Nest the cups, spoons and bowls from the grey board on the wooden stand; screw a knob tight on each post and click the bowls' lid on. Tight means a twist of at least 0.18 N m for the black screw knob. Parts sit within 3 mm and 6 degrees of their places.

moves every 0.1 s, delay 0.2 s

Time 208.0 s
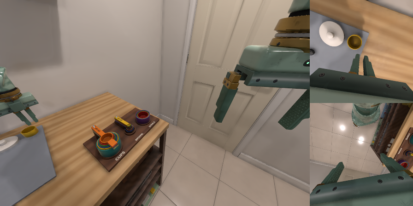C534 R547537287500600500401500515110e609502256 L357588337501600500558500581012e368544266

L491505499
hold
hold
hold
hold
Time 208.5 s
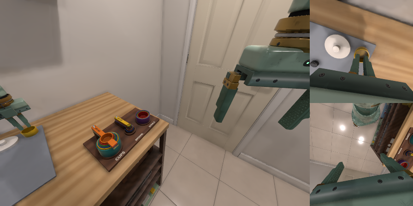C534 R547537287500600500401500515110e609502256 L348593335500600500558500581012e368545266

L502508499
L503516499
L502516500
L500512500
L500508499
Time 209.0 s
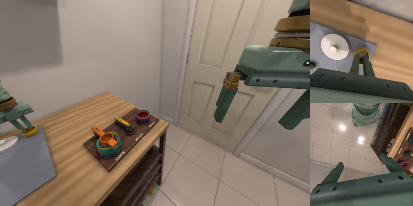C534 R547537287500600500401500515110e609502256 L349598335500600500558500581012e368546265

L500503499501500500513
hold
L500498500
hold
L501497500
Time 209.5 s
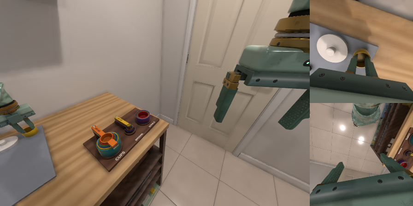C534 R547537287500600500401500515110e609502256 L349600335500600501558500581022e367546265

L501492499
L500485499
L499479499
L500477500
L500485500
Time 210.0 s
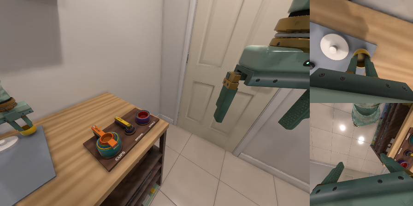C534 R547537287500600500401500515110e609502256 L349595335500600501558499581022e367546265

L500494500
hold
hold
hold
L510491500
L522483502499500500500
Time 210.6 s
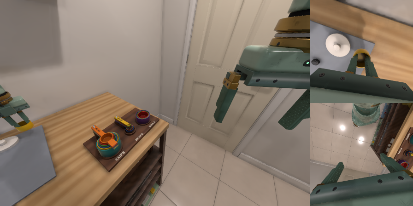C534 R547537287500600500401500515110e609502256 L349590335500600501558499581022e368544266

L536476505
L548475508
L556482509
L561491509
L562498509
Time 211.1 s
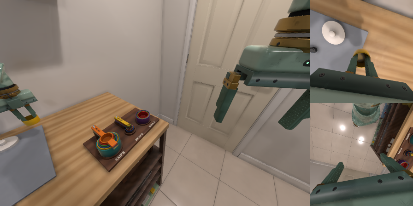C534 R547537287500600500401500515110e609502256 L367580338500600500558500581022e369542268

L562499510
L563500510e514498523
L563499510
L563499509
L563500509
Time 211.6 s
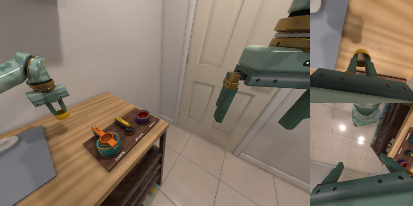C534 R547537287500600500401500515110e609502256 L396579343500600500558500581022e374542277

L563500510500499499500
L563499510
L562499510
L561500510
L562501510
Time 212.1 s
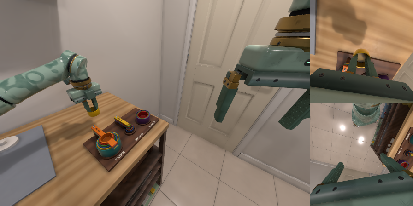C534 R547537286500600500401500515110e609502255 L433579349500600500557500582022e392542296

L561501510
L561501510
L560502510
L554507509
L546511507
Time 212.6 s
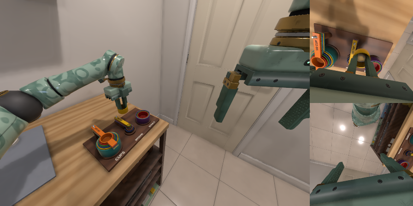C534 R547537286500600500401500515110e609502255 L463579354500600499557501582022e411542307

L531514505
L518514503
L507509502
L502503500
hold
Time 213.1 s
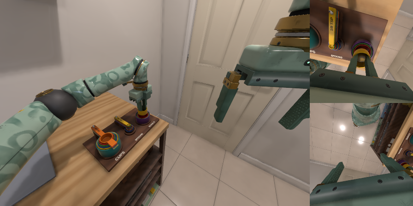C534 R547537286500600500401500515110e609502255 L485586357500600499557500582022e431545312

hold
hold
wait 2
L497501501
L496503502
L496503501
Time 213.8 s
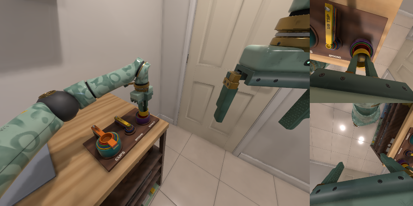C534 R547537286500600500401500515110e609502255 L485586357500600500557500582022e431545312

L497502501500501500500
L498503500
L500506499
L500510499
L500513499
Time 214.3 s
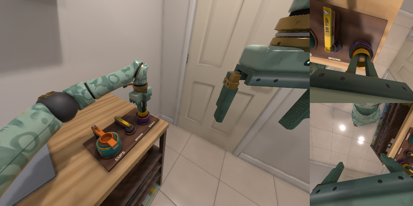C534 R547537286500600500401500515110e609502256 L484589358500600500558500581022e430547311

L500512500
L500510500
L500506499
L500502499
hold
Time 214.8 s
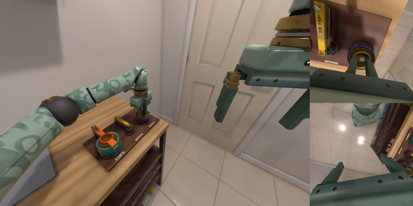C534 R547537286500600500401500515110e609502255 L484595358500600500558500581022e429550311

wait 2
L500500500
L500500499
L500501499500499500500
L500502499
L500503499
hold
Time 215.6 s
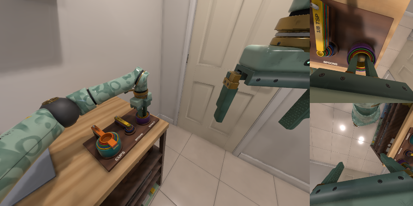C534 R547537286500600500401500515110e609502256 L484596358500600500557500582022e429551311

hold
L500500500500500500490
hold
hold
L500499499
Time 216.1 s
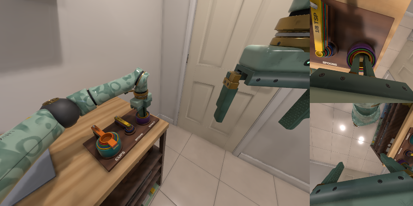C534 R547537286500600500401500515110e609502255 L484596358500600500557500582012e429551311

L500498499
L500494499
L500489499
L500483499
L500478500
L499471500
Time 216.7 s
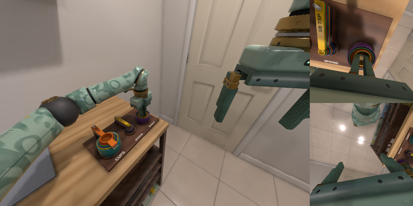C534 R547537286500600500401500515110e609502255 L484593358500600500557500582012e429550311

L496467498
L481468489
L464475480500500500531
L451486474
L444495471499499500500
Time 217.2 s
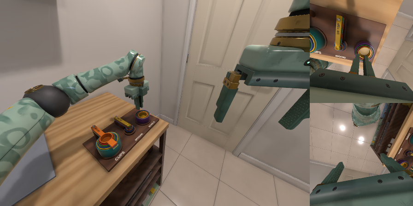C534 R547537286500600500401500515110e609502255 L478578355500600500557499582012e426541311

L443500470499498501500
L443500469499497501500
L443501469499497500500
L443501469499496500500
L443501469499496501500
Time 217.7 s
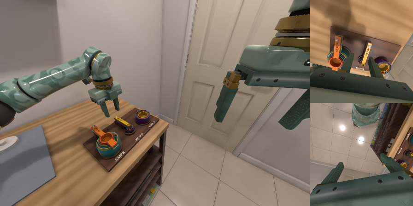C534 R547537286500600500401500515110e609502256 L449576340501600501555499584043e397541299

L443500469499497501500
L444500470499497500500
L443500470499496500500
L444501470500496501500
L443501469500496501500
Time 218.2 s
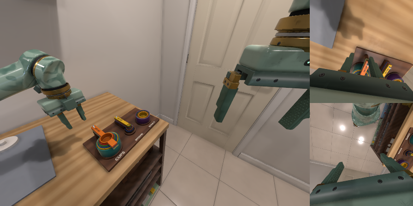C534 R547537286500600500401500515110e609502256 L419576325501600500549499587043e373542276

L443500469499496501500
L443500470499497500500
L443501470499497500500
L443501470500496501500
L443500470500496501500e499500458
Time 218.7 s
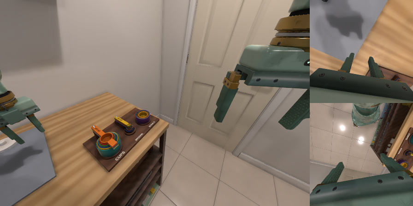C534 R547537286500600500401500515110e609502256 L389576309501600500544499590043e362543248

L443500470500496501500e501501462
L444500470499496501500e502498467
L443501470499497501500e503496472
L445511471500497501500
L449521474
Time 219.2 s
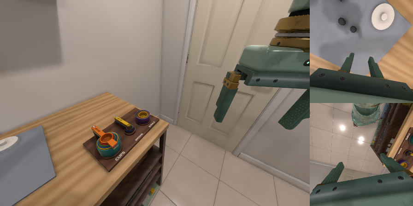C534 R547537287500600500401500515110e609502256 L356578292501600500537500593043e362543223

L458529478500498501500
L468532483
L477527488
L484518492
L491509495e501505497
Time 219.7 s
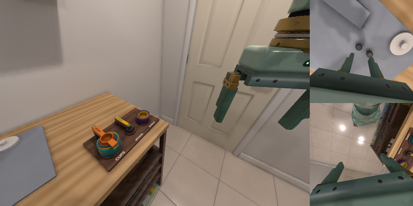C534 R547537287500600500401500515110e609502256 L337590282501600500534500594043e363545216

L497503498e501505498
L499501499
hold
hold
L499505501
L499510502
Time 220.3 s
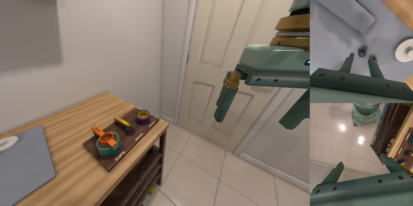C534 R547537286500600500401500515110e609502255 L333594280500600500534500594043e363547214

L499512501500499500500
L500512500
L500510500
L500508500
L500505499
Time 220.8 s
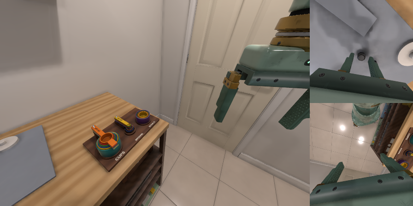C534 R547537286500600500401500515110e609502256 L333599280500600500533500594043e363549215

hold
hold
L500499500500500501460
L500500500500500501460
L500500500500500500474
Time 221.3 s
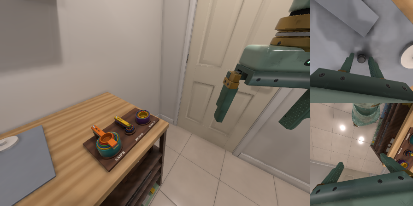C534 R547537286500600500401500515110e609502256 L333601280500600500533500594043e363549215

hold
L500498500
L500492500
L500485499
L501480499e500496500
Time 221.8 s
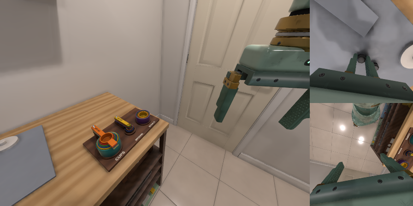C534 R547537286500600500401500515110e609502256 L333601281500600500533500594024e363549215

L500479499
L500486500
L500495500
hold
hold
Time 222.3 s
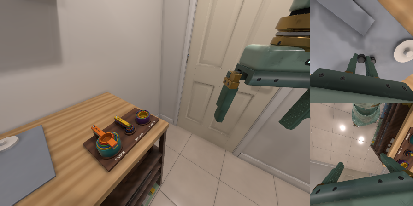C534 R547537286500600500401500515110e609502256 L333592280500600500533500594024e363547215

L502487500
L506474502500499500500
L516464507500496500500
L528462514500492500500
L541474521500486500500
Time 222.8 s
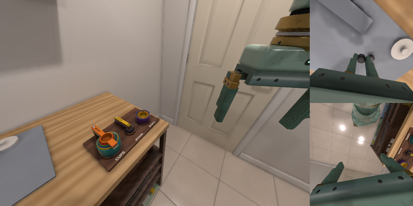C534 R547537286500600500401500515110e609502256 L334587281500600500533500594024e363544215

L551489526500480499500
L555498527500476499500
L556500527500474499500
L556500527500473499500
L556500528500472499500
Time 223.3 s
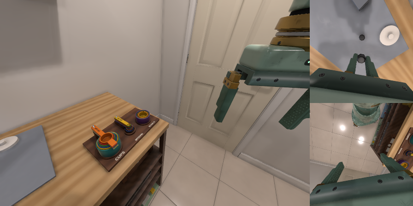C534 R547537286500600500401500515110e609502256 L356576292499600500504500600024e362542223

L556500528500472499500
L556500528500473499500
L556500528500473499500
L556500528501473499500
L555499528501473499500
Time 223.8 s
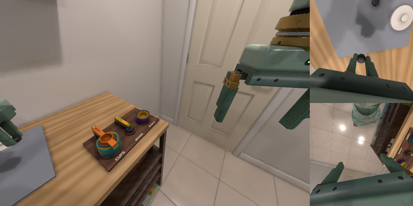C534 R547537286500600500401500515110e609502256 L389576309499600500450500587024e362543248

L556499528500473499500e518491552
L556499528500475499500e523493551
L554499528501479500500e526497549
L550501525501485500500e528498544
L543502522501491499500
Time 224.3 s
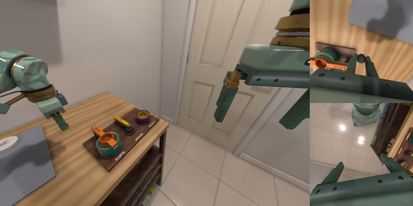C534 R547537286500600500401500515110e609502256 L419576324500600499416500554024e373541275

L532504516501495499500
L522506511
L512504506
L504501502
hold
